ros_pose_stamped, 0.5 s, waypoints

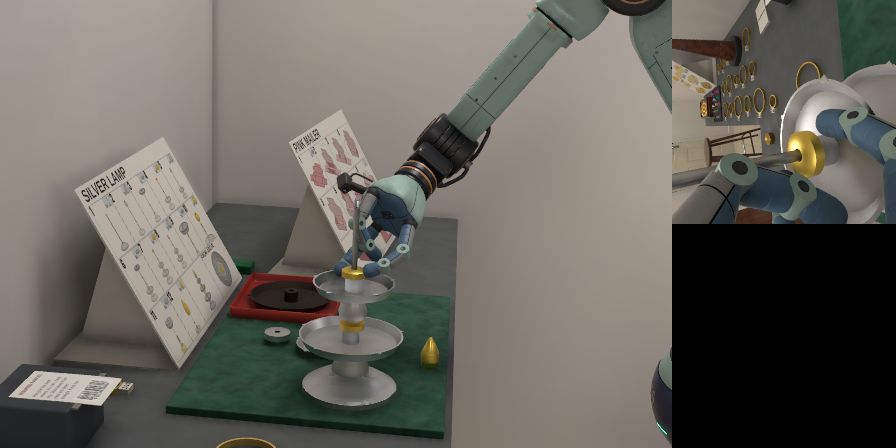R 528 158 204, 47 73 -50, -51 -25 -83, 47, tips 0 28 103, 29 17 147, -29 17 147. Base. Camera 406 1402 601, 11 -96 -27, -99 -12 4
pose: {position: {x: 0.5284, y: 0.1576, z: 0.2039}, orientation: {x: -0.786, y: 0.365, z: -0.067, w: 0.494}}
gripper: {position: 0.0472}
thumb: {thumb_x: 0.0000, thumb_y: 0.0282, thumb_z: 0.1026}
index: {index_x: 0.0288, index_y: 0.0166, index_z: 0.1467}
middle: {middle_x: -0.0287, middle_y: 0.0168, middle_z: 0.1467}
base: {forward: 0.0000, left: 0.0000, turn_left: 0.000}

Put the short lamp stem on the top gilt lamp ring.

pose: {position: {x: 0.5112, y: 0.1223, z: 0.2275}, orientation: {x: -0.809, y: 0.371, z: -0.065, w: 0.452}}
gripper: {position: 0.0444}
thumb: {thumb_x: 0.0000, thumb_y: -0.0301, thumb_z: 0.1465}
index: {index_x: 0.0267, index_y: 0.0154, index_z: 0.1471}
middle: {middle_x: -0.0266, middle_y: 0.0156, middle_z: 0.1470}
